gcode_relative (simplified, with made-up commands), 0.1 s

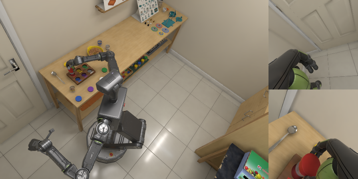R 507 -366 104, 0 0 -100, 91 -42 0, 50, tips 14 14 124, 24 80 125, 6 79 125, -10 43 56, -22 42 51. L 447 390 164, -1 0 -100, -100 9 1, 26, tips 15 -26 125, 24 -67 126, 6 -67 126, -10 -40 66, -21 -39 60. Base. Camera -46 639 1551, -5 -55 -83, -97 -18 18

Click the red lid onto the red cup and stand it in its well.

T1 G91 G1 X0.0 Y0.0 Z0.0 A0.0 B0.0 C0.0 S34.9
